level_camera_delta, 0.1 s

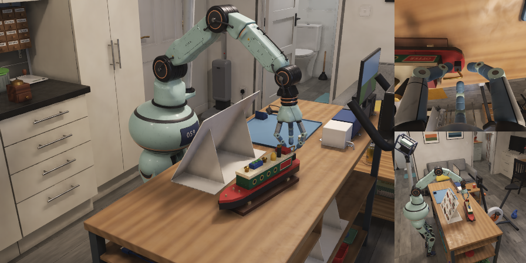R 334 600 1391, 8 99 -7, 96 -6 27, 39, tips 0 -25 147, 21 12 147, -29 17 147. Base. Camera 719, -1 37 93, 100 2 0

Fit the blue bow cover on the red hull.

R514485530495496495525t500485500i515508500m494503500
